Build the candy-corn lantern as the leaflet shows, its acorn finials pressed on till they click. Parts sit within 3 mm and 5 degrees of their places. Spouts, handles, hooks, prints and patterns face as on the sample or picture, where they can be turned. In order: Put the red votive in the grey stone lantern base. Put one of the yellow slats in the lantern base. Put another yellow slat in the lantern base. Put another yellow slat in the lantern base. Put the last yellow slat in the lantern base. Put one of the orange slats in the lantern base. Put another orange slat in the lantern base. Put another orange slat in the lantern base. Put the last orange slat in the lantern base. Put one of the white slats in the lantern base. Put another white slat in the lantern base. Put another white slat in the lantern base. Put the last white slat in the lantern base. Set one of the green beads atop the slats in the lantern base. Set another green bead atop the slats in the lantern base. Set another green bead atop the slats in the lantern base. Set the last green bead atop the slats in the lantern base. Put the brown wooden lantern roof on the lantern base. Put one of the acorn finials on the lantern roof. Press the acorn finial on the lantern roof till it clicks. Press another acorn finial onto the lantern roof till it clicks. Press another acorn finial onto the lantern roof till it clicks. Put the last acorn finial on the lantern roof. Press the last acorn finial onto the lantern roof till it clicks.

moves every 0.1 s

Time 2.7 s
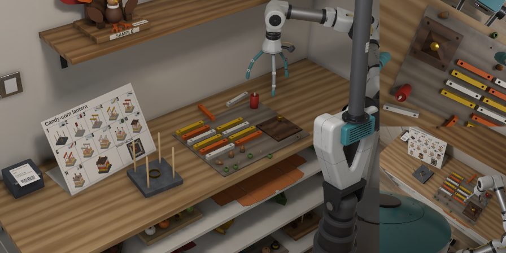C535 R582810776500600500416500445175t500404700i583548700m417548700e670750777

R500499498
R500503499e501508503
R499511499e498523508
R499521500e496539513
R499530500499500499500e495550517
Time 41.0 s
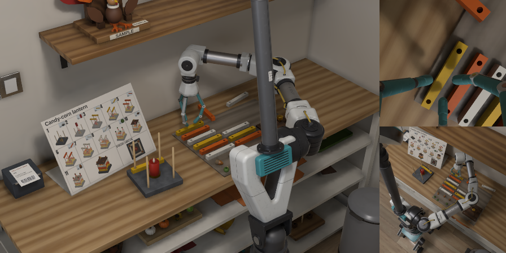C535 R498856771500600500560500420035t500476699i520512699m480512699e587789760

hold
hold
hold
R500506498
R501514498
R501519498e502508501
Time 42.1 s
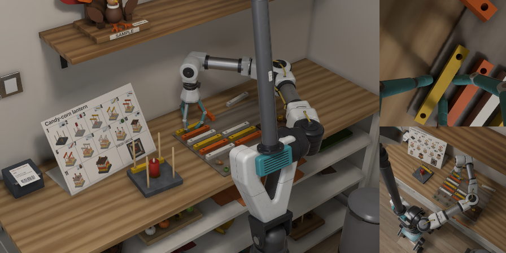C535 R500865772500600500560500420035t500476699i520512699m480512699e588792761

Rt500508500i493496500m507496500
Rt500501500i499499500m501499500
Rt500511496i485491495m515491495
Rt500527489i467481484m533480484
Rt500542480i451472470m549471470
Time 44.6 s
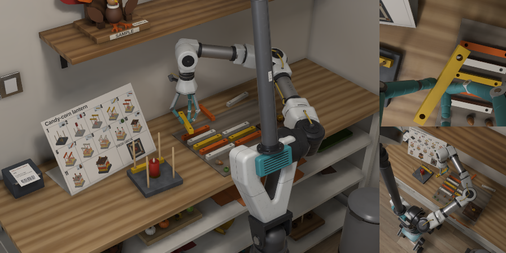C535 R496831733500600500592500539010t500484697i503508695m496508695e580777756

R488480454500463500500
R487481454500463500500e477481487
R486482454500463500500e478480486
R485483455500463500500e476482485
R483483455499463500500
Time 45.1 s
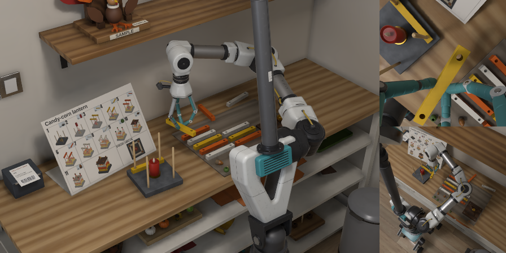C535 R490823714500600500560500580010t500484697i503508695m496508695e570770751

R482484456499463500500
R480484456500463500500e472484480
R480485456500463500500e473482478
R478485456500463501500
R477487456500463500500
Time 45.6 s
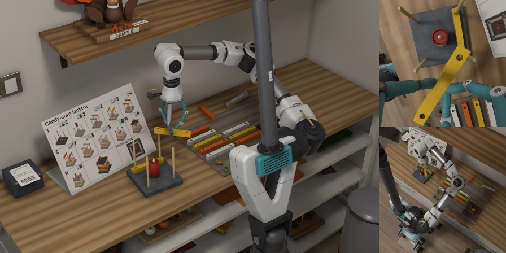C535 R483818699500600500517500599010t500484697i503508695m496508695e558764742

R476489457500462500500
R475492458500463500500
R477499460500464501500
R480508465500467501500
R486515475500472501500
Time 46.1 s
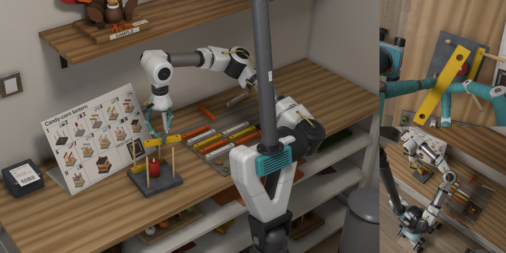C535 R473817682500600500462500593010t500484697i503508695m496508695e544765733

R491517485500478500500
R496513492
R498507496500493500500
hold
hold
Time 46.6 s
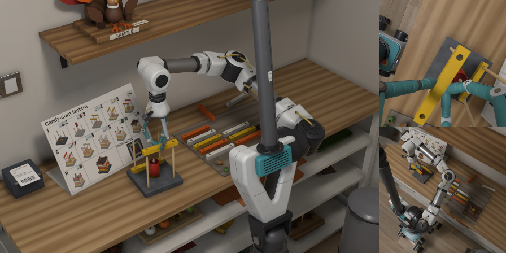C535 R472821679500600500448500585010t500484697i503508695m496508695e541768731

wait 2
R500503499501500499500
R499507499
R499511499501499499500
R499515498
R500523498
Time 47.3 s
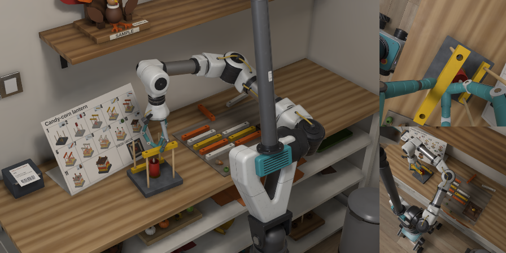C535 R471824679501600500447500585010t500484697i503508695m496508695e540769732

R500532498
R500542499
R500548499
R500551499
R500552499e498524507
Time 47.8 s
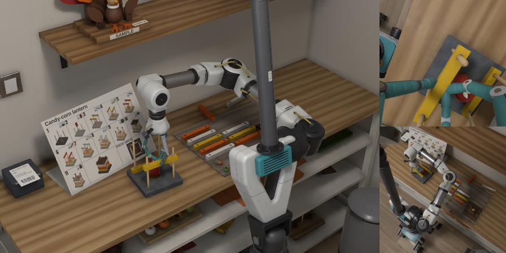C535 R471839679501600501447500585010t500484697i503508695m496508695e539778734

R500550499e498524506
R500546499t500532487i470478481m531478481
R501537498t500511496i489492495m511492495
R500528498t500499500i500500501m499500500
R500516499t500499500i501501500m499501500
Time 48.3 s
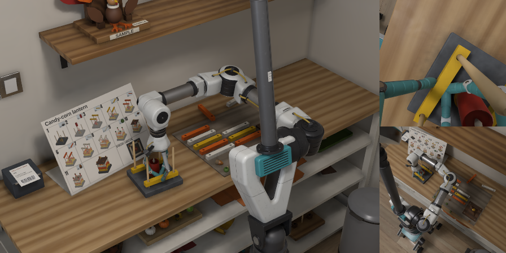C535 R471859679501600500447500585012t500482697i504509696m495509696e539786736

Rt500499500i501501500m499501500
Rt500499500i502500500m499500500
Rt500498500i502500500m498500500
Rt500498500
hold
Rt500499500i506502501m495502501
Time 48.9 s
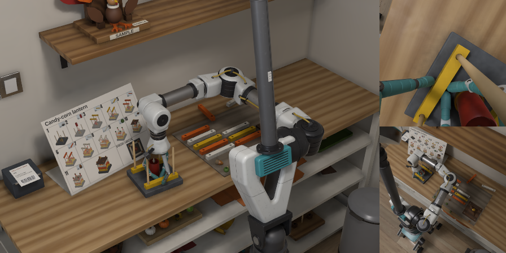C535 R471861679501600500447500585018t500479698i507510696m492510696e539787736

Rt500498501i510502502m491502502
Ri510502503m490502503
Rt500499501i508501502m493501502
Rt500499501m496500501
Ri503500501
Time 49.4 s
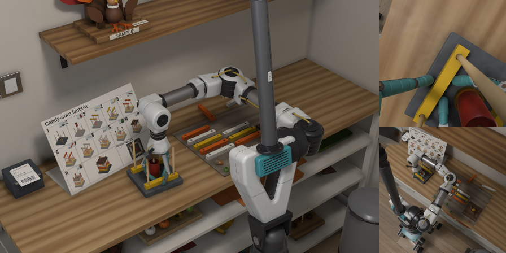C535 R471861679501600500447500585033t500476699i519512699m481512699e539787736

R500492499
R500479499m499500500
R499461499
R499443499
R499430499
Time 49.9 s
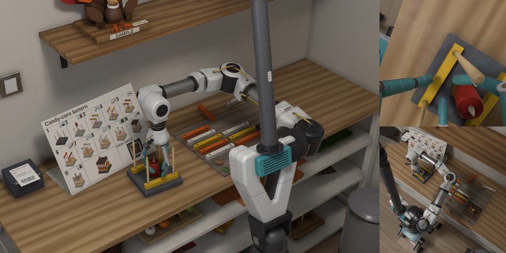C535 R471851679501600500447500585035t500476699i521512700m480512699e539782736

R500425499
R503430505
R506441517500499499500
R511457534e525478511
R517474552500498500500e537481521
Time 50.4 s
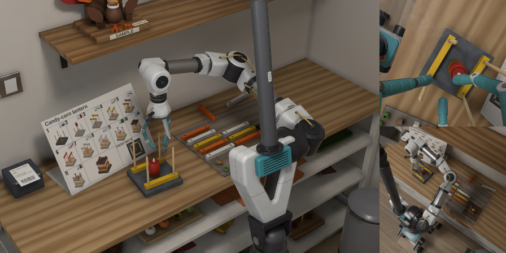C535 R473825684501600500447500585035t500476699i521512700m480512699e543770734

R523489564e546489529
R528500570500498500500
R532508570500498500500
R536515568
R540521564500498500500
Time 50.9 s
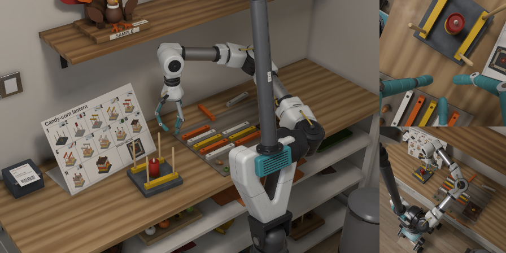C535 R484824712500600500445500583035t500476699i521512700m480512699e563770748

R544527560
R546531556500498500500e559524526
R548534552501498499500
R550536548
R550540544501498500500
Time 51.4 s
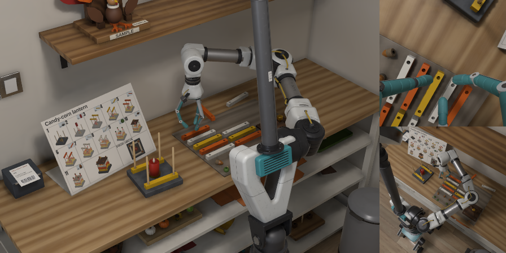C535 R504839737500600500442500582035t500476699i521512700m480512699e587779758

R546543538500498500500
R538544530
R527541520
R516534512
R508524505
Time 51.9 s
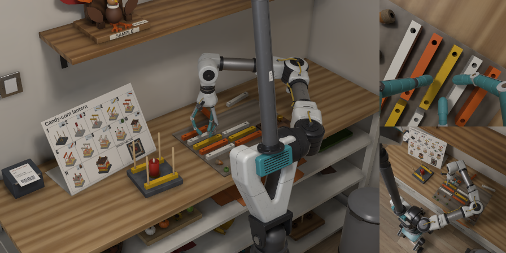C535 R517854748500600500441500581035t500476699i521512700m480512699e604790762

R503513501
R501505499500499500500
hold
hold
hold
R498506498
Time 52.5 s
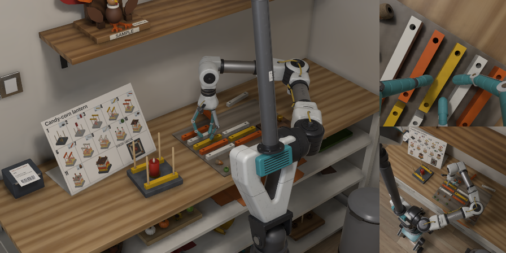C535 R518858748500600499440500580035t500476699i521512700m480512699e605792762

R498513498e498503500
R498518498501499500500e501507501
R499518499e502508501
R500513499e502508501
R500506499500500500500e501504500
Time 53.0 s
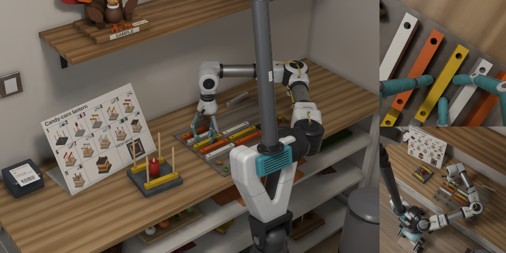C535 R517864748500600500440500580035t500476699i521512700m480512699e605794762

hold
Rt500502500i497498500m502499500
Rt500508500i492495500m506496500
Rt500501500i498498499m501499500
Rt500511496i485491494m514491495
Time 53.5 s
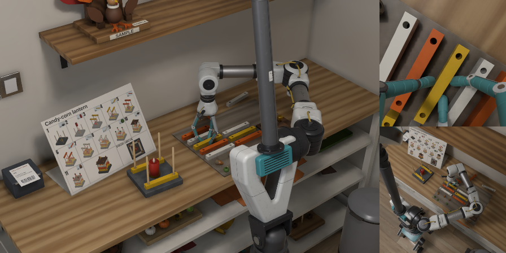C535 R517865748500600500440500580025t500480700i516510700m484510699e605794762

Rt500527489i467481483m533481484
Rt500542480i452472470m549472470
Rt500544479i463471475m538472475
Rt500542480i462472473m539472473
Rt500541481
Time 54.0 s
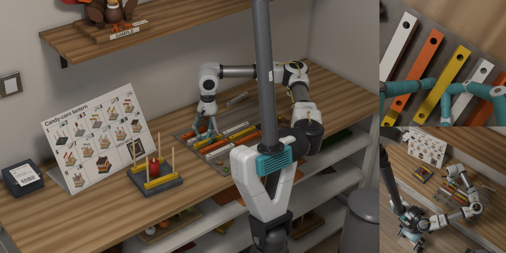C535 R517865748500600500440500580010t500484697i503508695m496508695e605794762

hold
hold
R500485498500501500500
R498470497500503500500
R492452492500513500500
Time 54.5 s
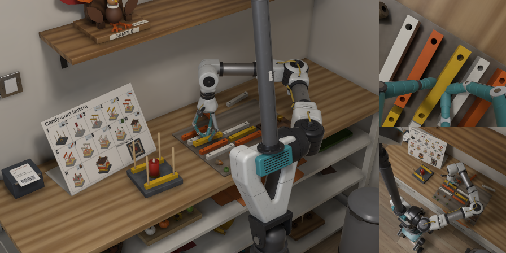C535 R517859748500600500441500581010t500484697i502508695m496508695e605793762

R485441484500523500500
R475439473500531499500
R466441464500534499500e459464491
R459447457500536499500
R454453453501536500500
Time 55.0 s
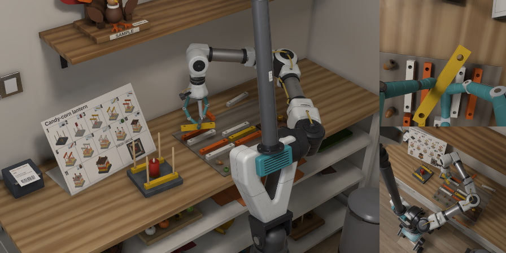C535 R505837736501600500481501598010t500484697i502508695m496508695e592780759

R452459449501536500500
R450463447500536500500
R449468446500536501500
R447473445500537501500e443474468
R446479444500537501500e443475464
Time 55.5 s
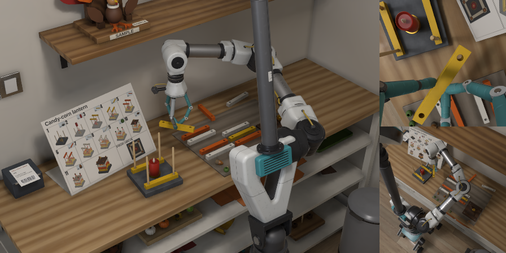C535 R485823715501600500531500595010t500484697i502508695m496508695e568768749

R445484442500537500500
R445490442500536500500
R445495443500536501500
R448498446500534501500
R454501451500531501500
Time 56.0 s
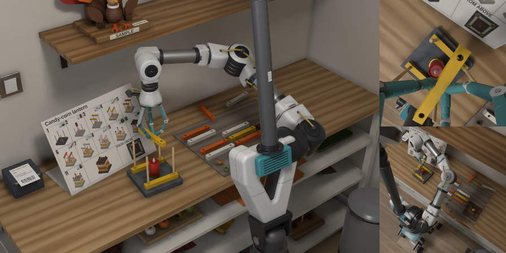C535 R463820693501600499573500568010t500484697i502508695m496508695e545761731

R464502460500524501500
R473502471501518501500
R484501482501511501500
hold
hold
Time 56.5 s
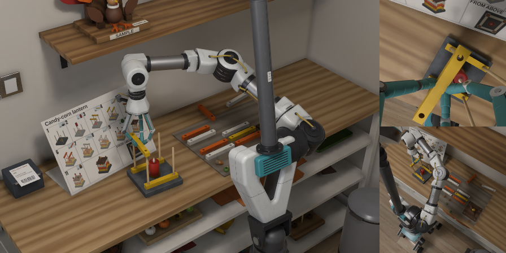C535 R454821683500600500585500552010t500484697i502508695m496508695e535760720

hold
hold
R501503500498498500500
R501507500497497499500
R501509501
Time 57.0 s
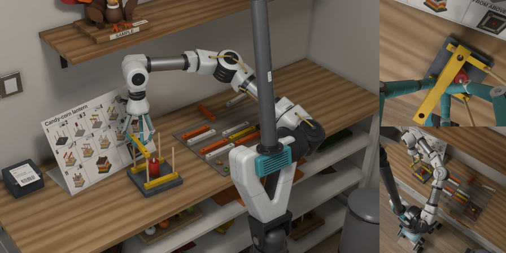C535 R454822683500600499585501553010t500484697i502508695m496508695e535761721

R500510500499498499500
R501513499
R501518498
R500530499
R500540499
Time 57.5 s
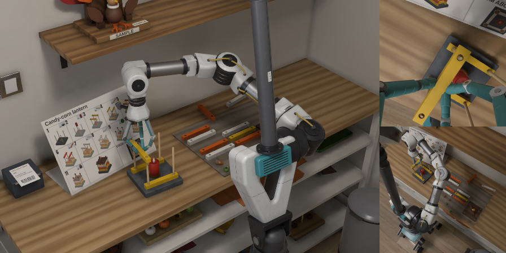C535 R454830684501600498584500555010t500484697i502508695m496508695e534765722

R500548499e496522509
R500551499e497522509
R500550499
R500547499t500531487i471478481m531478481
R501538498t500511496i489492495m511492495
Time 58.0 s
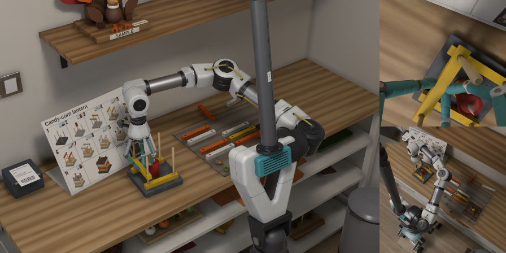C535 R454851684501600498584500555010t500483697i502508695m496508695e533773726

R500528499t500499500i500500501m499500500
R500516498t500499500i501501500m499501500
Rt500499500i501501500m499501500
Rt500498500i502500500m499500500
Rt500498500i502500500m499500500
Rt500498500
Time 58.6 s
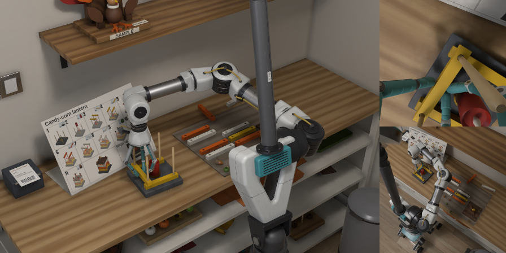C535 R454856684501600498584500555017t500480697i505510696m493510696e532777727

R500499499t500501500i502500499m499500499
Rt500502499
Rt500503500m499500500
Rt500502500i500499500
hold
Ri499499500
hold
R500492499i499499500
R500478499
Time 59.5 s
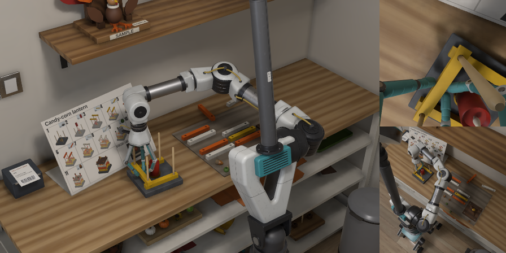C535 R454855684501600498584500555017t500481697i506511695m491511696e532777726

R502460500500498500500t500502499
R504443501500495500500
R514436505500489500500
R529438513500483500500
R546448522500478501500t500498501i507502502m495501501
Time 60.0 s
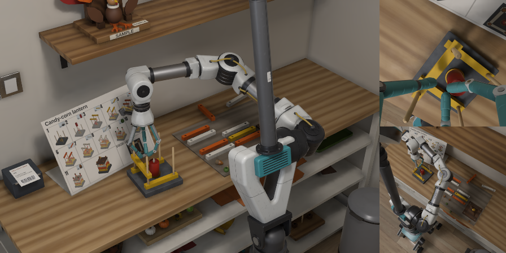C535 R459833686501600498576501565016t500483696i506510695m491511696e537768727

R560460529500474501500t500495502i511502503m492501502
R568471534500473500500t500495502i511502503m491501503e559491542
R571479538500472500500t500496501i508501502m493501502e563495542
R571486540501472500500t500498501e565503540
R571491542501472500500i503500501m497500501e567510538
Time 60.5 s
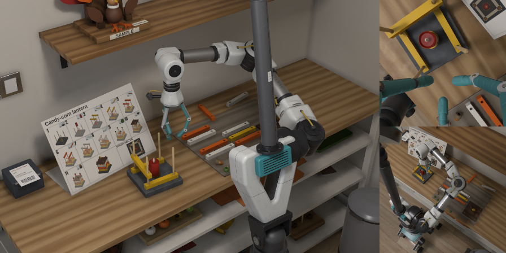C535 R486823701500600499546501589033t500477699i519512699m481512699e561763743

R570498545501472499500t500499501e570515535
R568503547500472499500
R566509548500472499500
R563513549500472499500
R561519550501472499500e574531518
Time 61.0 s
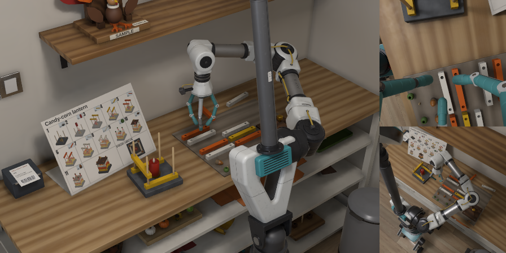C535 R513826722500600499508501600035t500476700i520512699m479512700e590771756

R559523552501472499500e573531512
R557528553501473500500
R554531553501472500500
R552535553501472500500
R549538552501472499500
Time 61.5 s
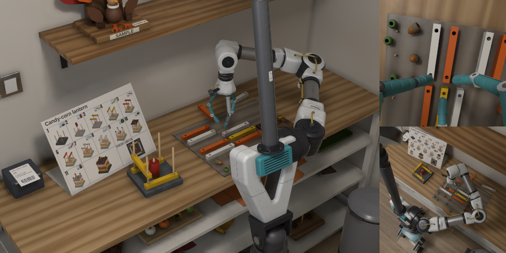C535 R534837742499600499473500596035t500476700i520512699m479512700e619785759

R544542547501473499500e554529491
R536545539501476499500e544524490
R525543528501480499500
R515536517501484500500
R507526508501489500500
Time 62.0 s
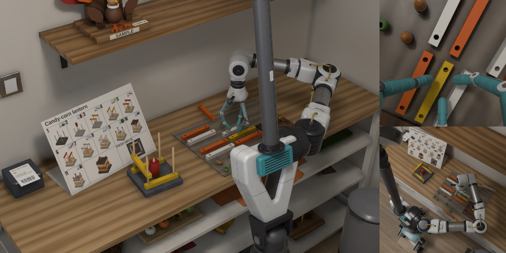C535 R548855758500600500443500582035t500476700i520512699m479512700e635794756

hold
hold
hold
hold
hold
R499506498
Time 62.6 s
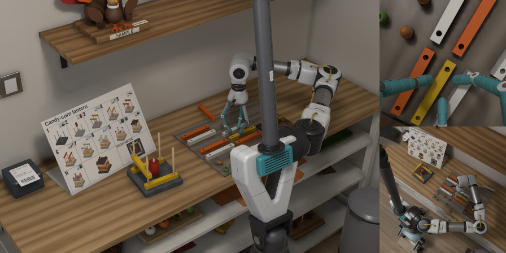C535 R548858758500600500440500580035t500476700i520512699m479512700e636796756

R499513498
R499518498
R499517499
R499512499
R500506498
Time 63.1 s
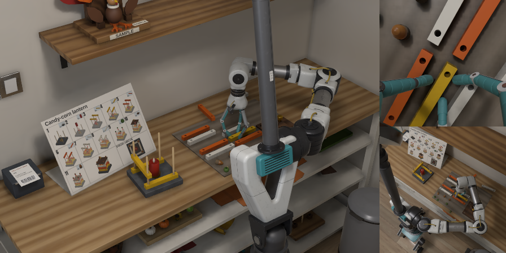C535 R548864758500600500440500580035t500476700i520512699m479512700e636799756

hold
Rt500503500i498499500m503499500
Rt500509500i493496500m507496500
Rt500504499i496497499m505497499
Rt500518494i478487492m522487492
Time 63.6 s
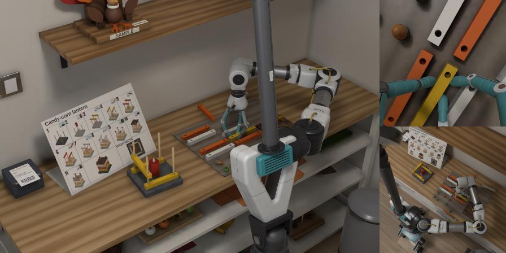C535 R548865758500600500440500580025t500481700i516510699m484510700e637799756

Rt500532485i462477479m539477479
Rt500544478i453471470m547471469
Rt500544478i466472477m534471476
Rt500542480i461471473m539471472
hold
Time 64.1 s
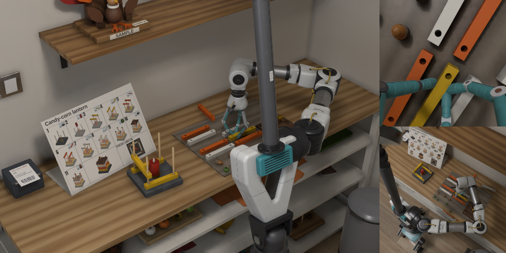C535 R548865758500600500440500580010t500485697i503509695m496509696e637799756

hold
R499486499500501500500
R498471498500503500500
R490453492500513500500
R480443485500523500500e477476506
R467442476500530500500e462473509
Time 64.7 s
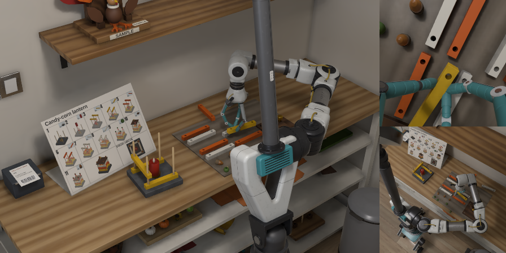C535 R546853756500600500450500587010t500485697i503509695m496509696e633794757

R457447468500534499500e452469509
R449455462500535500500
R444460459500536500500
R442465457500536500500
R441469456500537500500e434472497
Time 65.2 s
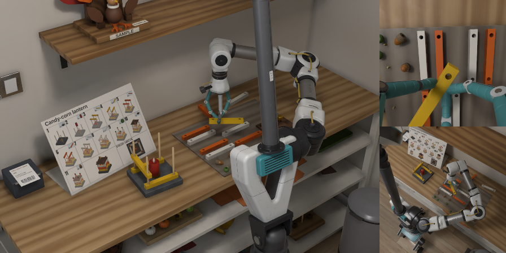C535 R526835742500600500496500600010t500485697i503509695m496509696e610782760

R440472455500537500500e436473493
R439476455500537500500e435473488
R438479454500536501500e436475484
R437482454500536501500e436475479
R437485454500536501500
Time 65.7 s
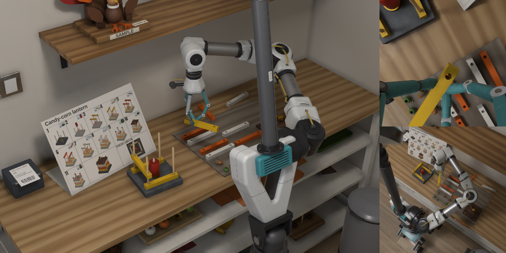C535 R501825725500600500545500589010t500485697i503509695m496509696e582770754

R437488454500536500500
R441490456500534501500
R446493460500531501500
R457495468501525501500
R469497476501518501500
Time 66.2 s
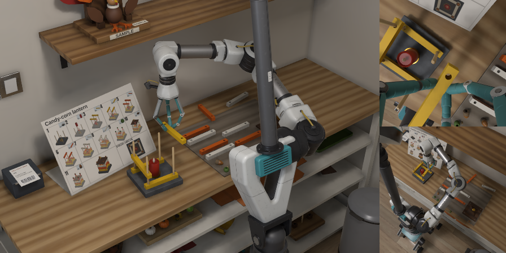C535 R478821708501600500580500560010t500485697i503509695m496509696e558764742

R481498485500511501500
hold
hold
hold
hold
R500503499499499499500
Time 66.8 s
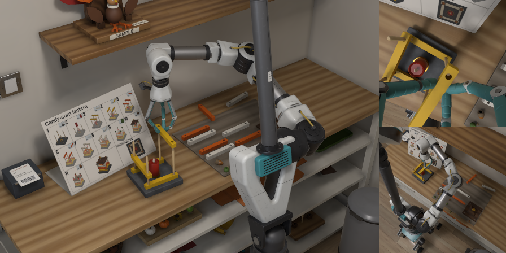C535 R473821705500600500586500552010t500485697i503509695m496509696e554763739

R500508499498498498500
R500511499498498498500
R499513498
R500522498
R500533498
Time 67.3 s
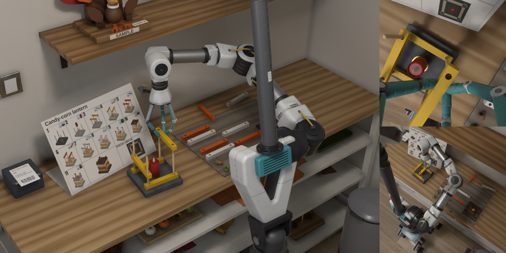C535 R473826704502600497585500553010t500485697i503509695m496509696e553766740

R500546499
R499555499
R500557498e499528510
R500556498t500532487i470477482m531477481e498526508
R500546499t500511496i489492495m511492495
